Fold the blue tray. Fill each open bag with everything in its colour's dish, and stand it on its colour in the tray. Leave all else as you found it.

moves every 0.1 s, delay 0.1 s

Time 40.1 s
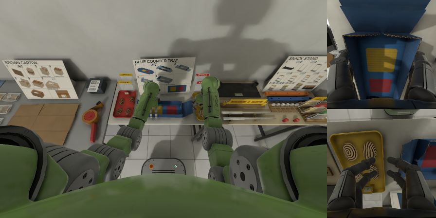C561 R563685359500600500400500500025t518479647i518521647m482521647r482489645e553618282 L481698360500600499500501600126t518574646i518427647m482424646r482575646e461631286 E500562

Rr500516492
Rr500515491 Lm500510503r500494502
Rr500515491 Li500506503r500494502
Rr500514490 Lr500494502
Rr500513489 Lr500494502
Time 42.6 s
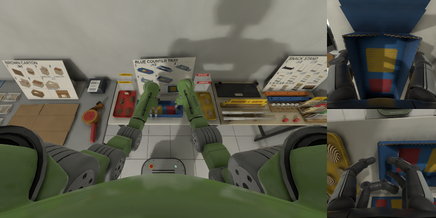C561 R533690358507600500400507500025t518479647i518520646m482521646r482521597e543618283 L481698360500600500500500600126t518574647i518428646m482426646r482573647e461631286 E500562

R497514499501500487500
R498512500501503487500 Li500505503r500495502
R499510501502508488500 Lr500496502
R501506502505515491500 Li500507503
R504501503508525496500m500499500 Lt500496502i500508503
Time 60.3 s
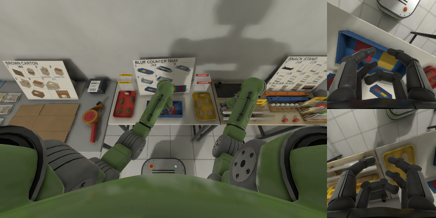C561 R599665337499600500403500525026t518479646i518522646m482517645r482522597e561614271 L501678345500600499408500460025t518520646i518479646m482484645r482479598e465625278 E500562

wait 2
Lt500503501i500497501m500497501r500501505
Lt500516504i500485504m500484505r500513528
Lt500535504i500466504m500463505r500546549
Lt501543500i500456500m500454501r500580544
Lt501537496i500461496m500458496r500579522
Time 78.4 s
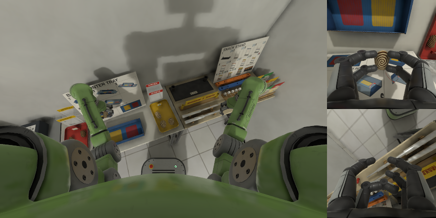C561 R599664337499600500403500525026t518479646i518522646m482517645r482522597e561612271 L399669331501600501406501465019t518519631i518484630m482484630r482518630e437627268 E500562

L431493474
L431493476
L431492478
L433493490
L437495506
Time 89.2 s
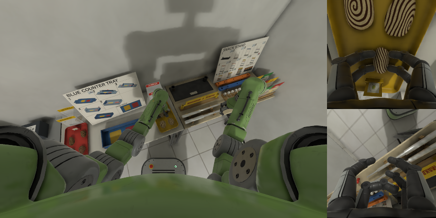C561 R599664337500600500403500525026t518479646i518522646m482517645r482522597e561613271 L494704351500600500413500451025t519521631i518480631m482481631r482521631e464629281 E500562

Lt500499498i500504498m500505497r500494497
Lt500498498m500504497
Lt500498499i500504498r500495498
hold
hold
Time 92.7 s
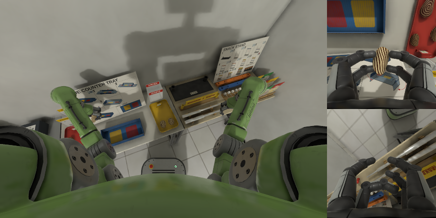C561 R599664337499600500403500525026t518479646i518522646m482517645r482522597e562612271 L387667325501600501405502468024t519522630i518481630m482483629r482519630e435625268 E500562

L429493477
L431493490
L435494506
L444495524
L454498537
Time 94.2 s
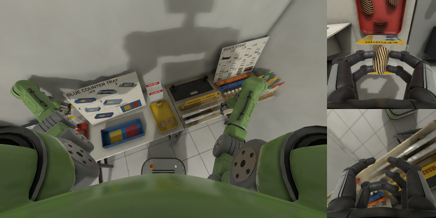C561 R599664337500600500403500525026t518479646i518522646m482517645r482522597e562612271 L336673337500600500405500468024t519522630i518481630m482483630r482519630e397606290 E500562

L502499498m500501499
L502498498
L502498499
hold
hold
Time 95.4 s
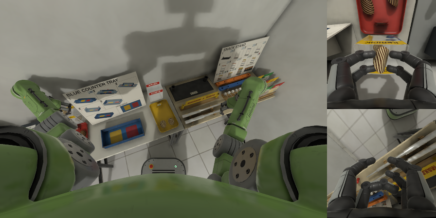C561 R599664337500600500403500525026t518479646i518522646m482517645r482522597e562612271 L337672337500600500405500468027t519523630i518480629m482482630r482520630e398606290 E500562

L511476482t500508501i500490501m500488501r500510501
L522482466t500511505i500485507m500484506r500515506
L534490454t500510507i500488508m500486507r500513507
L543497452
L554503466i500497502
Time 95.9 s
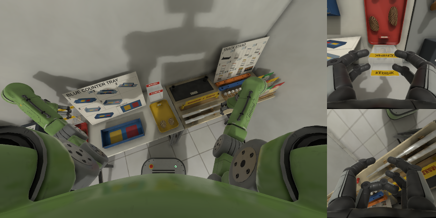C561 R599663337500600500403500525026t518479646i518522646m482517645r482522597e562612271 L347663323499600501405499468055t519536636i518465636m482465636r482535636e407614280 E500562

L563505486
L568507505
L568509518
L568510524
L568509524
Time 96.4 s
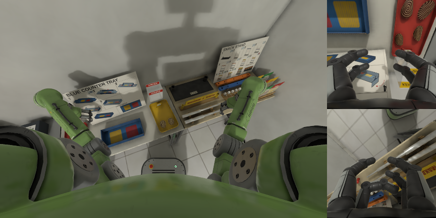C561 R599664337500600500403500525026t518479646i518522646m482517645r482522597e562612271 L383667324498600500405499468058t519537637i518463637m482463637r482537637e434623268 E500562

L568509524e524504495
L568508524e520504497
L569509523e517503499
L568509524e515501502
L568509524e513500506
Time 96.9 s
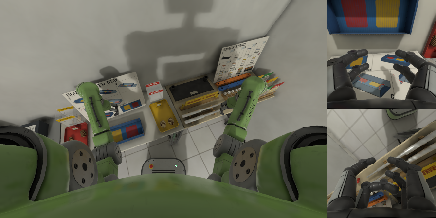C561 R599663337500600500403500525026t518479646i518522646m482517645r482522597e562612271 L415670336498600500405499468058t519537637i518463637m482463637r482537637e443625266 E500562

L568509524e512499510
L568509523e512499514
L569508521e514498515
L570507511501501498500e515499510
L571506498e516500501
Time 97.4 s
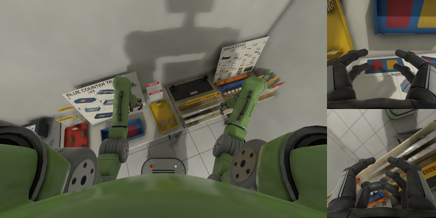C561 R599664337500600500403500525026t518479646i518522646m482517645r482522597e561612271 L455675348499600500405499469058t519537637i518463637m482463637r482537637e452624272 E500562

L567506479500502499500e513503488
L562504464500503499500
L557503455500503499500
L553506455500502498500
L546521466500502498500
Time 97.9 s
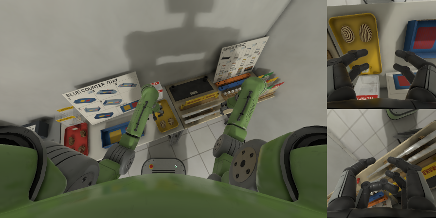C561 R599664337500600500403500525026t518479646i518522646m482517645r482522597e561612271 L484677334499600501404499472058t519537637i518463637m482463637r482537637e456625264 E500562

L538535480
L527537492499501499500
L516531499
L507518501
hold
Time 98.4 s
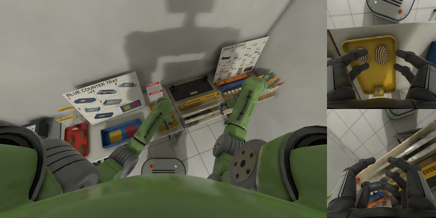C561 R599664337500600500403500525026t518479646i518522646m482517645r482522597e561612271 L499692327499600500403499474058t519537637i518463637m482463637r482537637e458629262 E500562

hold
hold
hold
hold
L499500499
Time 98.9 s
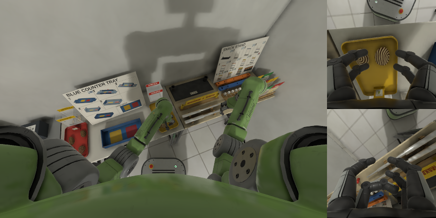C561 R599664337500600500403500525026t518479646i518522646m482517645r482522597e561612271 L500693328500600500403500474058t519537637i518463637m482463637r482537637e459629262 E500562

L498501499
L498500499
hold
hold
hold
Lt500499502i500501501m500501501r500499501
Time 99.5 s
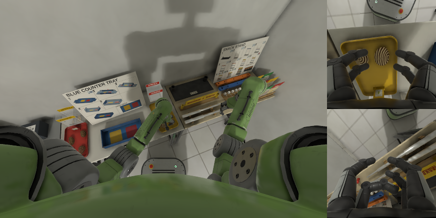C561 R599664337500600500403500525026t518479646i518522646m482517645r482522597e561612271 L499693327500600500403500474058t519537637i518463637m482463637r482537637e458629262 E500562

hold
Lt500499502
Lt500499502i500502501m500501501r500498501
Lt500499502m500502501
Lt500499502
Lt500499502i500502501r500498501
Lt500498502m500502501
hold
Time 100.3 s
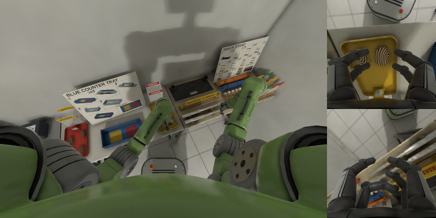C561 R599664337500600500403500525026t518479646i518522646m482517645r482522597e561612271 L499693327500600500403500474052t519534642i518466639m482466639r482534639e458629262 E500562

Lt500497501i500502501r500498501
Lt500496501m500502501
hold
L499501499t500497501i500502501r500498501
L500507496t500498502m500502501
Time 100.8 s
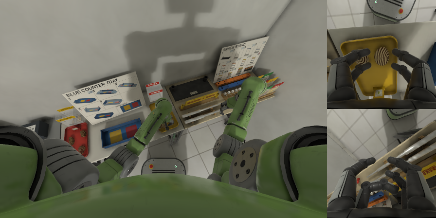C561 R599664337500600500403500525026t518479646i518522646m482517645r482522597e561612271 L499693327500600500403500474046t519530644i518468641m482468640r482532640e458629262 E500562

L500513493500501500500
L500513494i500502501r500498501
L499509497t500499502m500502501
Lt500499501
L499501501t499498501i500502501r500498501
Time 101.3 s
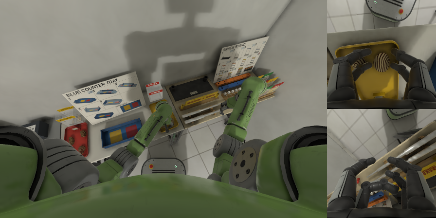C561 R599664337500600500403500525026t518479646i518522646m482517645r482522597e561612271 L500699326500600500403500475041t519528647i518470642m482470642r482530642e458630261 E500562

L499500508t499497501m500502501
L498500515t500497501
L497499520t500496500i500502501r500498501
L497499521t500494499m500502501
L497499521t500494499
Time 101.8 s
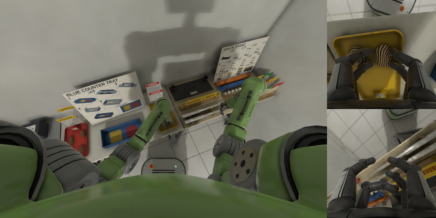C561 R599664337500600500403500525026t518479646i518522646m482517645r482522597e561612271 L499699333500600500403500475035t518523648i518472643m482472643r482528643e460630265 E500562

L498499520t500495499i500502501r500498501
L498499519m500502501
L498499517t500499500
L499495509i500502501r500500501
L499492501m500500501
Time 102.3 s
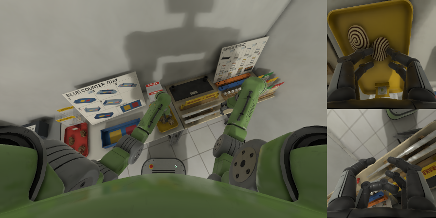C561 R599664337500600500403500525026t518479646i518522646m482517645r482522597e561612271 L498698343500600500403500475028t518518647i518474644m482474644r482526644e463628274 E500562

L499490500m500499501r500501501
L498488504i500502501r500501501
L498491504m500499501r500501501
Lm500499501r500501501
Li500502501m500499501r500501501
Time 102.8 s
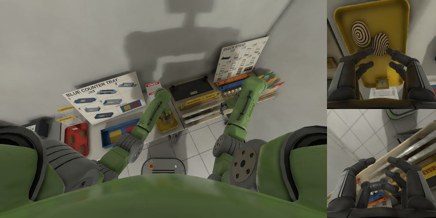C561 R599664337500600500403500525026t518479646i518522646m482517645r482522597e561612271 L498694344500600500403500475025t518518647i518477646m482473646r482528646e463627275 E500562

Lm500498501r500502501
hold
Li500502500
hold
L499499498
Li500502500
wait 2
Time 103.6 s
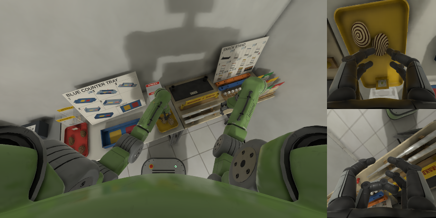C561 R599664337500600500403500525026t518479646i518522646m482517645r482522597e561612271 L498694344500600500403500475022t518518647i518480646m482471646r482529647e463627275 E500562

Li500502501m500502501r500498501
hold
Li500501500
Lm500502501r500498501
hold
Lm500502501r500498501
Lm500502500r500497500
Lm500503500r500497500
Lm500503500r500497500
Lm500503500r500497500
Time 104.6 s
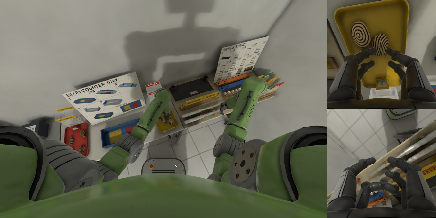C561 R599664337500600500403500525026t518479646i518522646m482517645r482522597e561612271 L498694344500600500403500475020t518518647i518482647m482476648r482524648e463627275 E500562

Lm500503500r500497500
Lm500503500r500496500
L500499498499500500500m500503500
L503499488494500499500m500503499r500496499
L507498476488499497500m500504499r500496499
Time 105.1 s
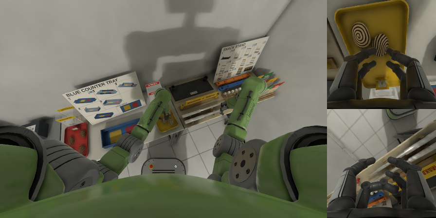C561 R599664337500600500403500525026t518479646i518522646m482517645r482522597e561612271 L498694342501600496403500475020t518518647i518482647m482480648r482519648e464626275 E500562

L511498465482497495500r500496499
L513498460479497494500
L509504467483498495500m500503500r500497499
L505510479489498497500r500497499
L502511490494499498500m500503500
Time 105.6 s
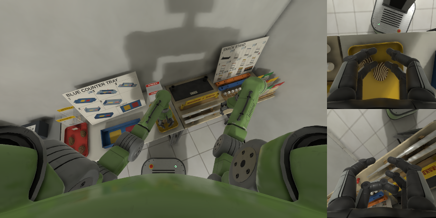C561 R599664337500600500403500525026t518479646i518522646m482517645r482522597e561612271 L504695326509595471404500471020t518518647i518482647m482484647r482515647e464624276 E500562

L500507496m500503499r500498500
L499503499m500503499r500498500
L499501500r500498500
L498500505m500502500r500498500
L496500511m500502500r500498500
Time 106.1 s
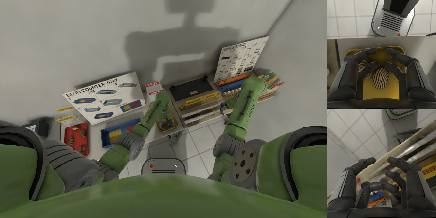C561 R599664337500600500403500525026t518479646i518522646m482517645r482522597e561612271 L504697326510594467404500471020t518518647i518482647m482488646r482511647e464624278 E500562

L495500514
L494500515
L494500515m500499500r500501500
L495499512r500502501
L497496505502500501500m500497501r500503501
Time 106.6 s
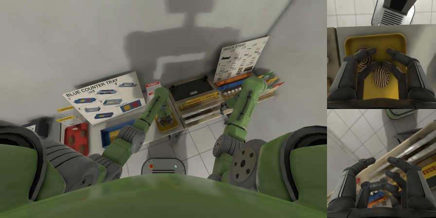C561 R599664337500600500403500525026t518479646i518522646m482517645r482522597e561612271 L502697333510594467404500471020t518518647i518482647m482489646r482511646e466622284 E500562

L500493497504500501500m500498501
L501494495m500499500r500501500
L500497497m500501500r500499500
hold
L499499500
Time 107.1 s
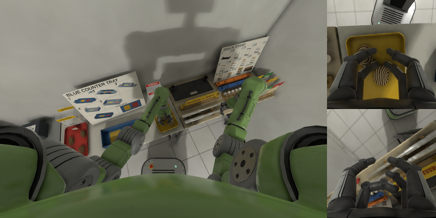C561 R599664337500600500403500525026t518479646i518522646m482517645r482522597e561612271 L502695333509595470404500471020t518518647i518482647m482488647r482512647e465623282 E500562

L499499500502500501500t500514500i500484499m500484500r500516500e500504498
L500498500508501502500t500519492i500483488m500476488r500524488e498508486
L499496501515502504500t500512487i500489484m500482484r500518484
L496496510520502506500t500503485i500497487m500491486r500509486
L493498520520502506500t500497494i500495501m500492502r500508502
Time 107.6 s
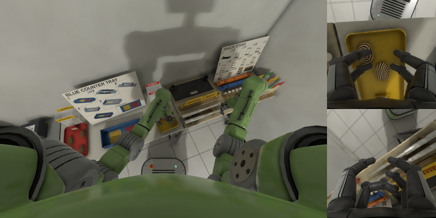C561 R599663337500600500403500525026t518479646i518522646m482517645r482522597e561612270 L501694334504599485404500472047t518533637i518470634m482471635r482529635e464624276 E500562

L491500527513501503500t500500502i500501502m500500503r500501503
L490501529t500505503i500502498m500502497r500498497
L493501520t500500497i500502495m500502494r500498494
Lt500497494i500501496m500501495r500499495
Lt500497496i500500499m500500499r500500499
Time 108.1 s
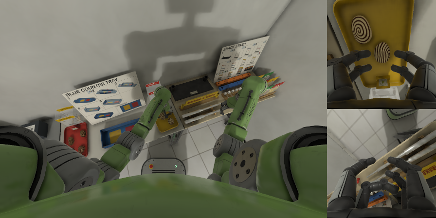C561 R599663337500600500403500525026t518479646i518522646m482517645r482522597e561612270 L498694346500600499404500474046t518532632i518470631m482469631r482531631e464626277 E500562

Lt500496497i500504498m500504498r500496498
L499499498t500500501i500501500m500501500r500499500
Lt500499500i500503499m500504499r500496499
L499501500500499500500t500501501i500498501m500499501r500501501
L499504499500497500500
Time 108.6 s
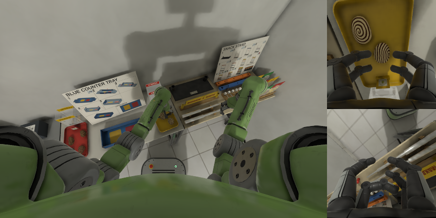C561 R599663337500600500403500525026t518479646i518522646m482517645r482522597e561612271 L498694347500600500404500473042t518530631i518472630m482472630r482528630e464626277 E500562

L499506497500496500500
L499508496501495500500r500501500
L499508497501496500500m500499500
L499509498500497500500
L499509499
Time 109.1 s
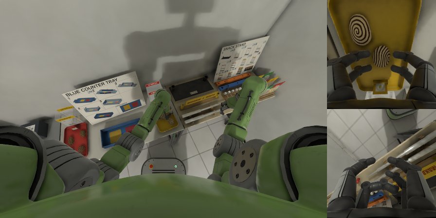C561 R599663337500600500403500525026t518479646i518522646m482517645r482522597e561612271 L498698346500600500406500467044t518530631i518470631m482470631r482529631e464627276 E500562

L499510499
L499508499
L500505499
L500502499
hold
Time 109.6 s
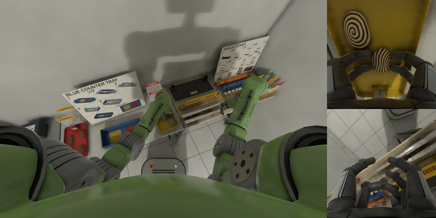C561 R599663337500600500403500525026t518479646i518522646m482517645r482522597e561612271 L498702346500600500406500466044t518530631i518470631m482470631r482530631e464628277 E500562

L499500499
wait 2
Lt500494500i500505500m500505500r500495500
hold
L499501499i500505500m500505500r500495500
Lt500498500i500505500m500505500r500495500
Li500505500m500505500r500495500
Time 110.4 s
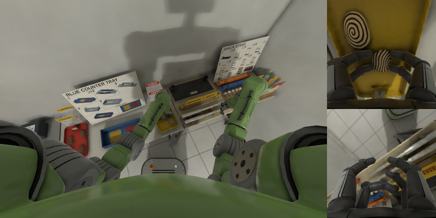C561 R599663337500600500403500525026t518479646i518522646m482517645r482522597e561612271 L498702346500600500406500466034t518525631i518475631m482475631r482525631e464628277 E500562

Lt500498500i500505500m500505500r500500499
Lt500503500i500500499m500505500r500501500
Li500499500m500506500
hold
Lm500506499
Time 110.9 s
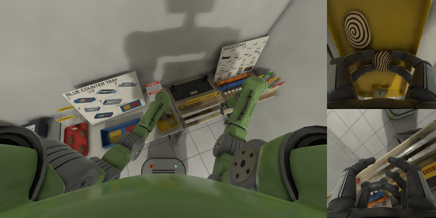C561 R599663337499600500403500525026t518479646i518522646m482517645r482522597e561612271 L498702346500600500406500466033t518527631i518477630m482478631r482525631e464628277 E500562

Lm500506499
Lm500506499r500499500
Lm500506499r500499500
Lm500506499r500499500
Lm500507499r500499500
Lr500499500
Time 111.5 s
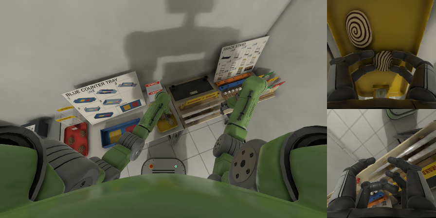C561 R599663337499600500403500525026t518479646i518522646m482517645r482522597e561612271 L498702346500600500406500466035t518528631i518477631m482480632r482527631e464628277 E500562

hold
Lm500507499r500499500
hold
hold
Lm500507498
Lm500508498
Lr500499499
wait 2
Lr500499500
